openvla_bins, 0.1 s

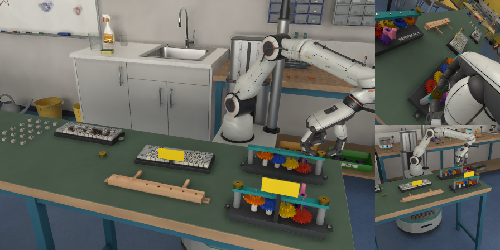R 456 107 1139, 1 91 43, -100 -3 8, 16, tips 25 39 155, 25 89 157, 9 64 89, -14 61 79, -31 59 72. Base. Camera 1513, 0 -91 -41

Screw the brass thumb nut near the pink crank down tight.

128 128 128 128 95 113 39 128 128 128 128 128 128 128 128 130 128 127 131 128 127 129 128 128 128
